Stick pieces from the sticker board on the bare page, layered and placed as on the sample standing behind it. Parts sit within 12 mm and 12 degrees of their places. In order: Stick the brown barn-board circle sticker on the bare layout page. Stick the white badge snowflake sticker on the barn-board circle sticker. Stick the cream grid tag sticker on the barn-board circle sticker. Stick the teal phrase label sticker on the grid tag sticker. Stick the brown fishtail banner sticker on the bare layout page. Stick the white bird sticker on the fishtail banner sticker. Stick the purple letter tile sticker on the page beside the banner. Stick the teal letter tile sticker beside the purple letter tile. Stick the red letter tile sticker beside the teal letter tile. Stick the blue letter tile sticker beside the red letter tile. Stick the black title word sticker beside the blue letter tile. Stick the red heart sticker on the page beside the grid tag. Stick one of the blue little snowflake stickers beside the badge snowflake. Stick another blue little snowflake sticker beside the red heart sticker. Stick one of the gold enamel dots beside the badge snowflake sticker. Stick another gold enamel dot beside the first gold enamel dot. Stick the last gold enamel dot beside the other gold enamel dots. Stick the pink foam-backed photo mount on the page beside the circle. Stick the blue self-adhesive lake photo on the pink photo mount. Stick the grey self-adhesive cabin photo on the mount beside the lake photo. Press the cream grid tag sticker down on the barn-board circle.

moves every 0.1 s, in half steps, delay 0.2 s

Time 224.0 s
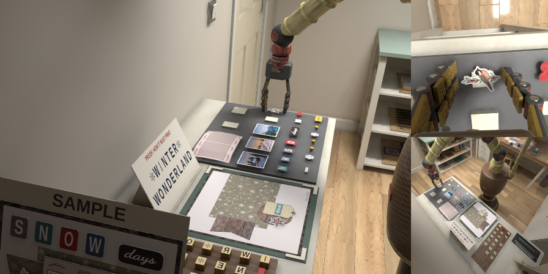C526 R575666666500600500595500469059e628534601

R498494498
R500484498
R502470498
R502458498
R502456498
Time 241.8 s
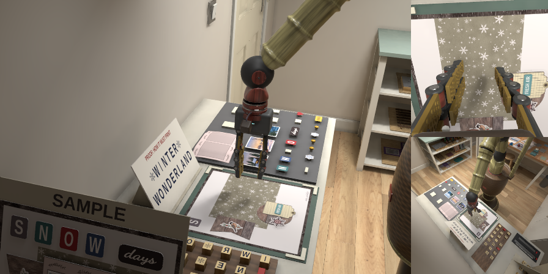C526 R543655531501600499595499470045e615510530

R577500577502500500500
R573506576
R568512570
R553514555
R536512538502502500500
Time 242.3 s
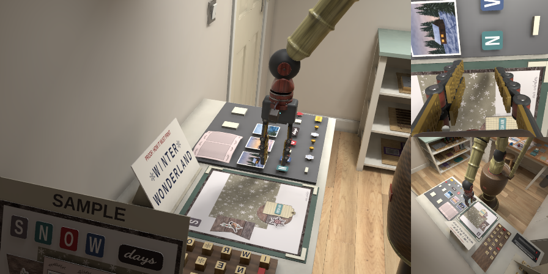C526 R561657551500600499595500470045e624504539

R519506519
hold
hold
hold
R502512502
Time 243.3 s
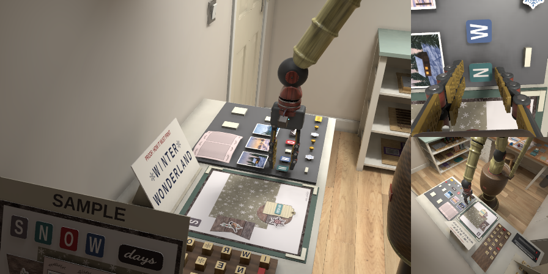C526 R566666556501600500595500470045e622508543

hold
R502496502500500500486
hold
hold
hold
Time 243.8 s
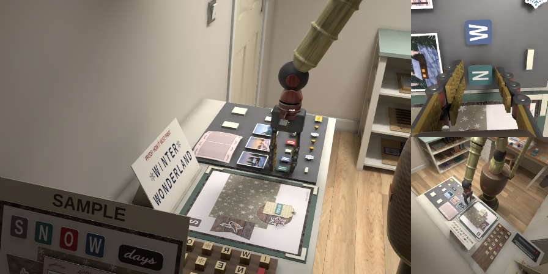C526 R566666556500600500595500470045e621509543

hold
hold
hold
hold
R502496500
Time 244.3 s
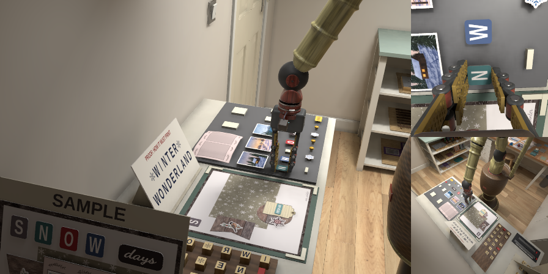C526 R566666556500600500595500470033e621509543

R504484500498500500496
R504470502
R502460502
R502458502
R502470500
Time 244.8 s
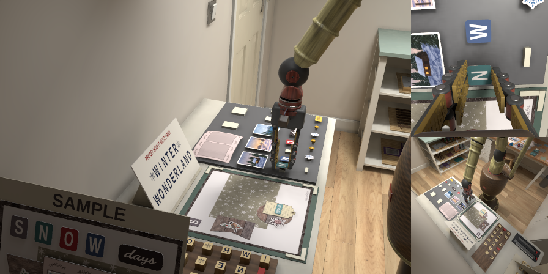C526 R566662556500600500595500470033e624506542

R502488500500500500500
hold
hold
hold
hold
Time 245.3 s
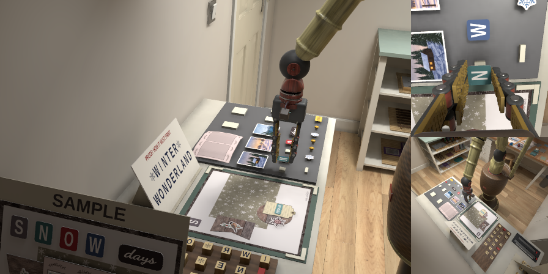C526 R566659556500600500595500470033e626504542

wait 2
R492494493
R477490479
R456484463
R441484448
R428490434
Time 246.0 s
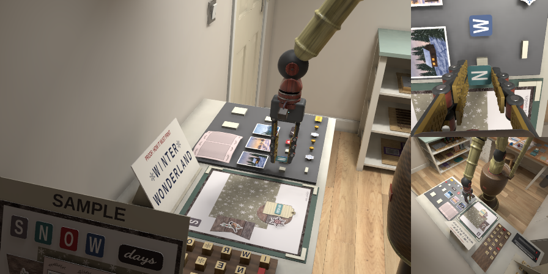C526 R563657553500600500595500470033e624505539

R419494429
R415498427
R417500427
R417502427
R417500425
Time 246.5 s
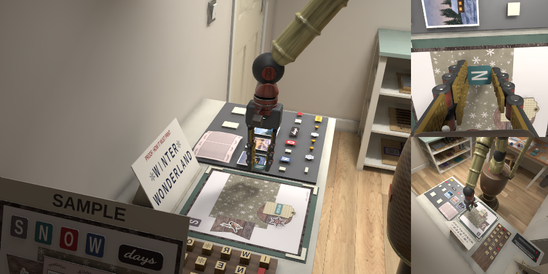C526 R542656534501600500595499470033e613511530

R415500425
R415502427
R417504427500500502500
R419508429
R432526440
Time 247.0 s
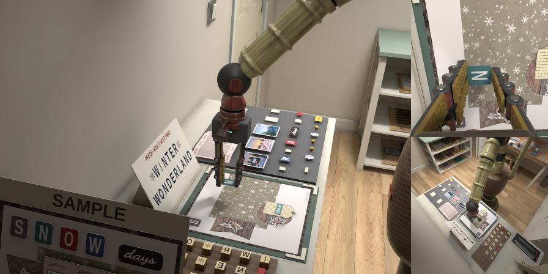C526 R520657514501600500595499470033e600524520

R449546455
R472548476
R487536491498500504510
R500516500498500502506
hold
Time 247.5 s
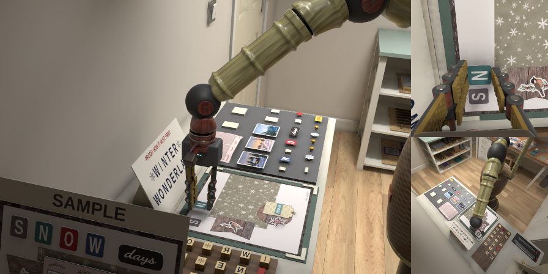C526 R505667502501600501595499470033e591538514

hold
R502498502500500502500
hold
R502496502
R502488502
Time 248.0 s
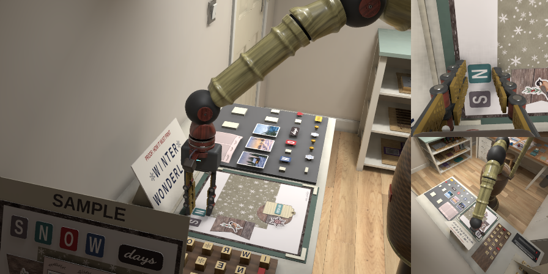C526 R505668502500600500595500470039e591538514

R502482502500500500490
R508484500500500498487
R514494497500500496477
R516498495498500496500
R516500497498500496500
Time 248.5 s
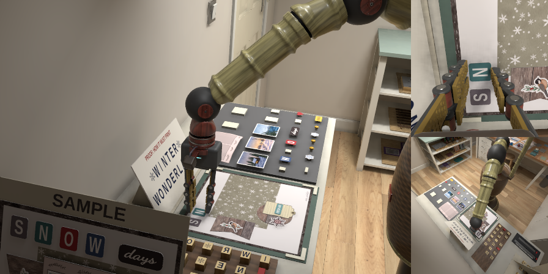C526 R506667502501600500595499470025e592537514

R512502499
R506508502
R504508500
R502506500
hold
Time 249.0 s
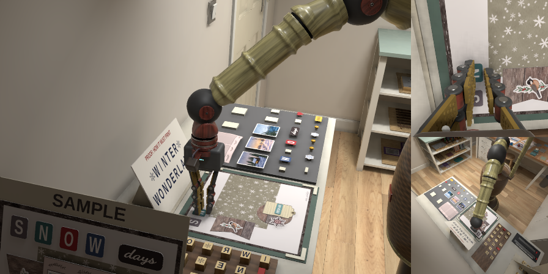C526 R508668501503600499595497470013e591537514

hold
R506482506
R511460511500500500532
R524436531
R541426550
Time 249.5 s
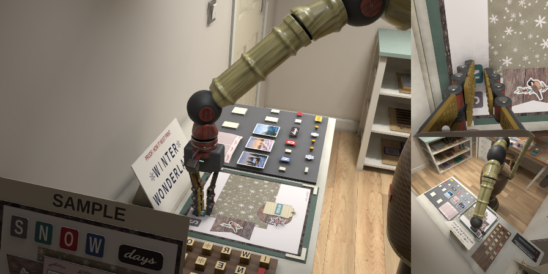C526 R509667501503600499595497470013e593535514

R555442573
R565468586500500500500
R570490594
R570496594
R570498592
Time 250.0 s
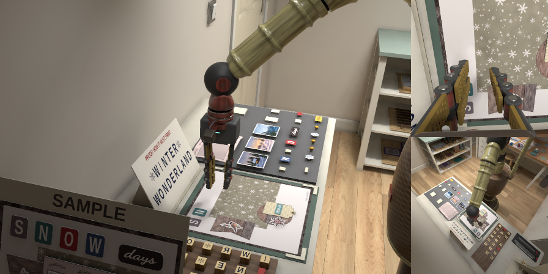C526 R521655518502600499595498470038e603519524

R570496592502500500500
R570494592
R570496594
R572496594500500500500
R570498592
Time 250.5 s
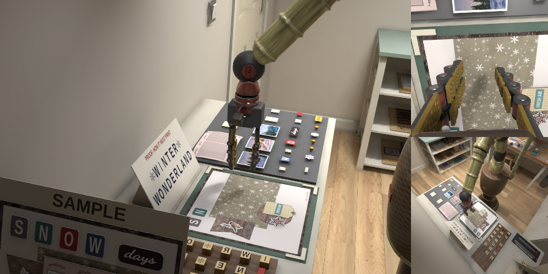C526 R538655542501600499595499470045e613511536

R570496592
R570498592502500500500
R568496594
R570496592
R570500592
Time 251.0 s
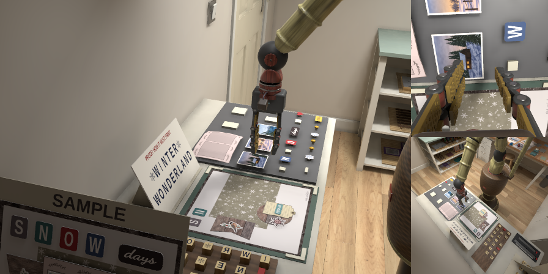C526 R556655566500600499595499470045e623506548

R570502592
R568508590502500500500
R561512584
R550514567
R537512546
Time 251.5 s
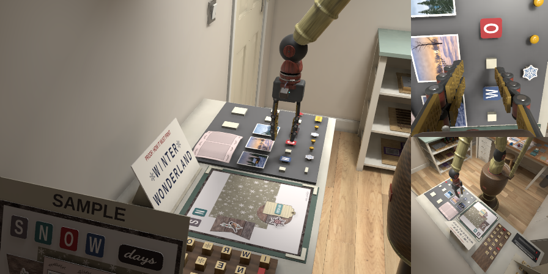C526 R574656590500600499595500470045e631505560

R517504523502500500500
hold
R502496500
R502498498
hold
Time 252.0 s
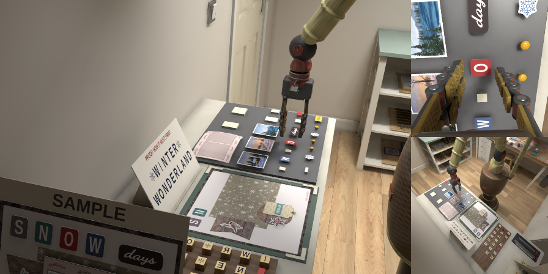C526 R580659599500600500595500470045e633506564

hold
R502512500
R502528500
R504536500500502500500
R502530500
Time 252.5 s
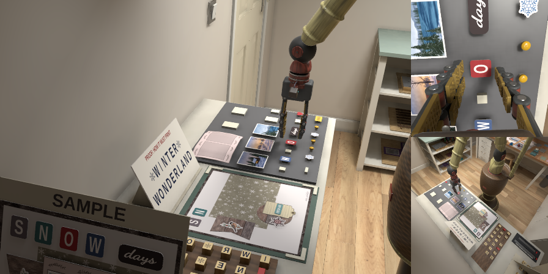C526 R580662599500600500595500470045e631508565

R502516500
R502504498
hold
R502496498500500500486
hold
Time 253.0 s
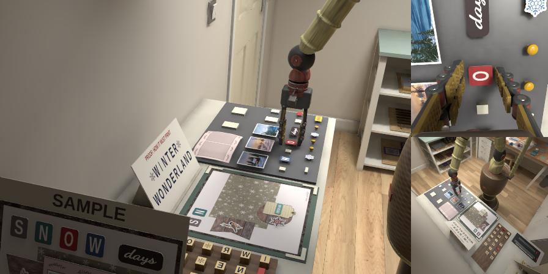C526 R580666599500600500595500469045e629511566

hold
hold
hold
hold
R500496500500500500496
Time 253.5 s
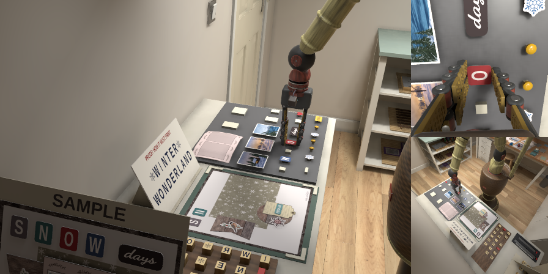C526 R580666599500600500595500469033e629511566

R502484500500500500496
R502470498
R504460498
R502458498
R500470500
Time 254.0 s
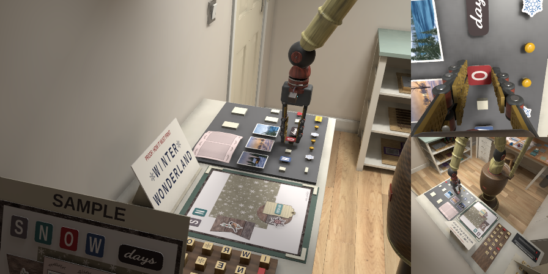C526 R580662599500600500595500469033e631508565

hold
hold
hold
R493494488
R482490475
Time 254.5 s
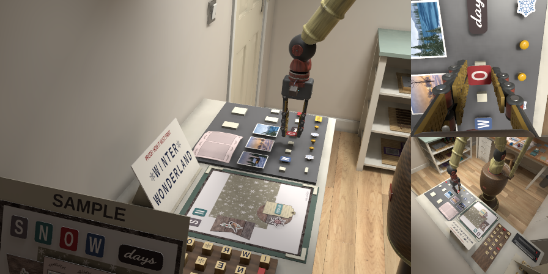C526 R580659599500600500595500469033e633506564

R467486456
R452486441
R441488427
R435490420
R431494416
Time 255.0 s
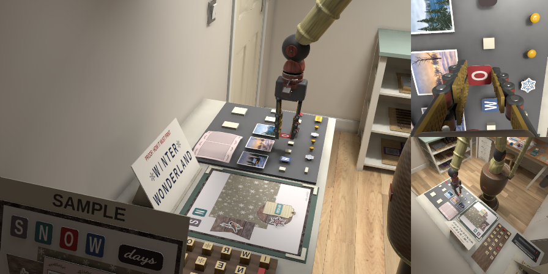C526 R570656587501600500595500469033e628506557

R433498414
R433500416
R433500416498498502500
R431500416
R431500416
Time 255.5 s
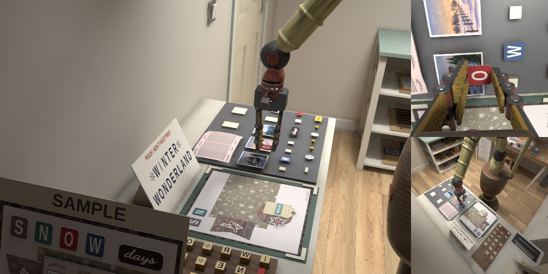C526 R551656564501600501595500470033e619509546

R431500418
R433500418
R433500418
R433500418
R433500418
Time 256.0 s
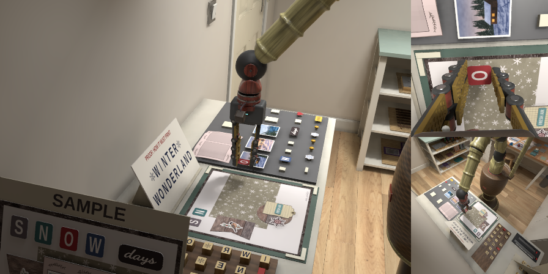C526 R535657544501600500595499470033e611514537

R431500418
R431504418
R435510420
R448528433
R461544452
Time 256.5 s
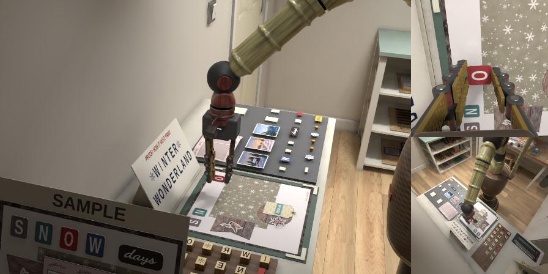C526 R515659520501600500595499470033e598526524

R478546473
R489532489500500502510
R500514498500500502506
R504502500
hold
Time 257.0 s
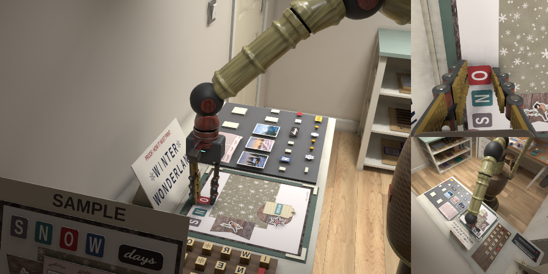C526 R508668512501600500595500470033e592536519

hold
hold
hold
R502490502
R502484502500500500487
R508484500
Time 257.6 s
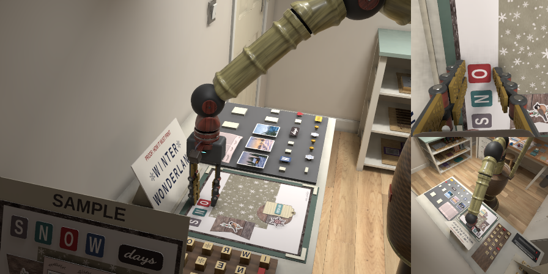C526 R508668512500600500595500470039e592535519

R514492497498500498477
R518498497498500496500
R516500497500500496500
R510504497
R504506500
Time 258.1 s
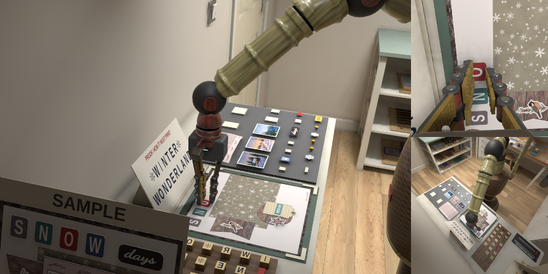C526 R511667512502600499595498470013e593534519

R502508502
R502504502498500500500
R504504502
hold
hold
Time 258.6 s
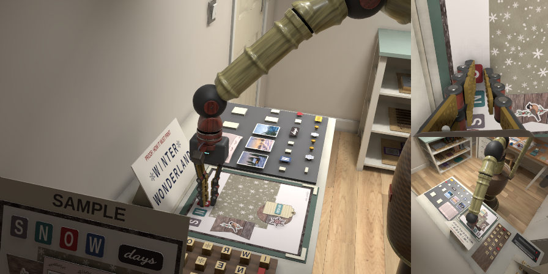C526 R511669511502600499595497470013e593535519

R506484504
R513460509500500498532
R526434524500500500500
R545426541
R564444560
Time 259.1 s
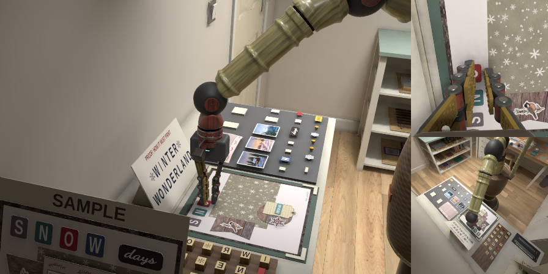C526 R512664512503600499595497470013e596529521

R577470573500500500500
R583490579
R583496581502500500500
R583498581
R583496581
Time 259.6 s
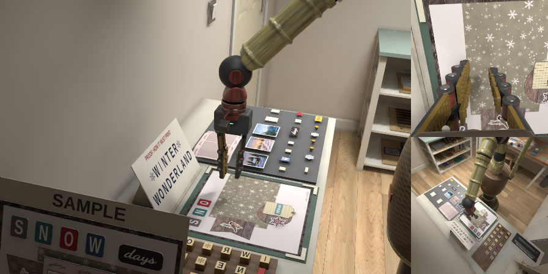C526 R528655527501600499595498470031e606517528

R585496579500500500500
R583496579
R583498581
R581498581502500500500
R581506577
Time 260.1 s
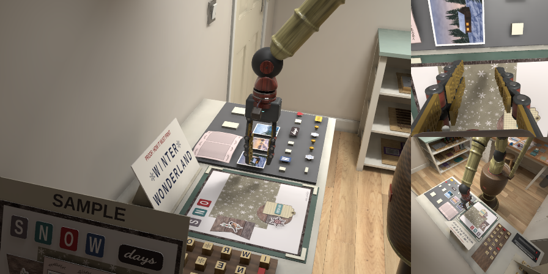C526 R551655551500600499595499470045e621507541

R575510572
R560514556502500500500
R543514539
R521508521
hold
